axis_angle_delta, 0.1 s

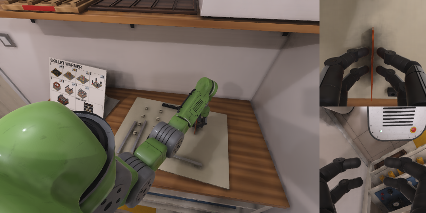R 173 -190 768, 0 0 -100, 0 100 0, 34, tips 19 -25 130, 18 25 131, -18 25 131, -18 -25 130. L 628 223 927, 0 0 -100, -39 92 0, 11, tips 19 14 147, 18 -14 147, -18 -14 147, -18 14 147. Base. Head 39 46. Camera 95 51 1598, 54 44 -72, 63 -77 0

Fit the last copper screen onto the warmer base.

right position: 0.0 0.0 0.0; thumb: 0.0 0.0 0.0; index: 0.0 0.0 0.0; middle: 0.0 0.0 0.0; ring: 0.0 0.0 0.0
left rotation: 0.20 -0.89 -0.42 0.1; thumb: 0.0 0.0 0.0; index: 0.0 -0.1 0.0; middle: 0.0 0.0 0.0; ring: 0.0 0.0 0.0
base: 0.0 0.0 0.0
head: -0.1 0.0
